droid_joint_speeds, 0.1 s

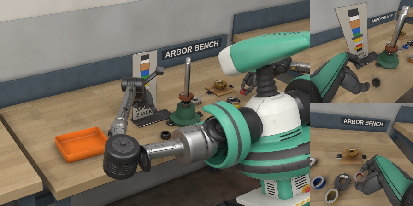R joints 82 96 -64 122 -106 41 -114, 564 -333 47, 19 46 -87, 93 -37 1, 18, tips 15 24 124, 15 69 125, 6 45 63, -10 43 56, -22 42 51. L joints 142 88 -107 129 102 -53 40, 498 192 134, -9 -49 -87, -98 19 -1, 51, tips 15 -14 124, 24 -79 125, 6 -79 125, -10 -40 66, -21 -39 59. Torso joints 76. Base. Camera -769 1017 957, 74 -49 -47, -54 -84 2

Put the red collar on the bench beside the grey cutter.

[-0.14, -0.03, -0.12, -0.06, -0.19, -0.22, 0.07, 0.97, 0.000, 0.000, 0.000, 0.000, 0.000, 0.000, 0.000, 0.000, 0.000, 0.000, 0.000, 0.000, 0.000, 0.000, 0.000, 0.00, 0.00, 0.00, 0.00, 0.00, 0.00, 0.00, 0.48, 0.000, 0.000, 0.000, 0.000, 0.000, 0.000, 0.000, 0.000, 0.000, 0.000, 0.000, 0.000, 0.000, 0.000, 0.000, 0.000, 0.000, 0.000, 0.00]
